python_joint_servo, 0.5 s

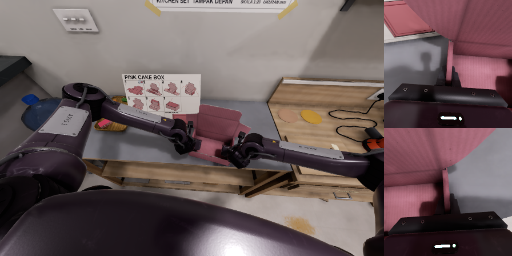R joints 71 39 -106 111 -51 -56 151, 469 -121 24, 56 -3 -83, -6 -100 0, 9. L joints 79 34 -116 109 -43 -52 148, 480 89 25, 58 -3 -81, -6 -100 0, 9. Torso joints 755. Base. Head 13 54. Camera 127 13 656, 57 13 -81, 22 -98 0
right.servo_j([1.235, 0.684, -1.858, 1.940, -0.884, -0.977, 2.638])
right.gripper.move(0.009)
left.servo_j([1.377, 0.585, -2.029, 1.911, -0.751, -0.900, 2.592])
left.gripper.move(0.009)
torso.move(0.755)
base.move(0.000, 0.000, 0.000)
head.move(0.220, 0.949)

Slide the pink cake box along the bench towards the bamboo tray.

right.servo_j([1.233, 0.681, -1.862, 1.935, -0.878, -0.978, 2.635])
right.gripper.move(0.008)
left.servo_j([1.377, 0.583, -2.033, 1.910, -0.744, -0.907, 2.588])
left.gripper.move(0.008)
base.move(-0.022, 0.148, -0.080)
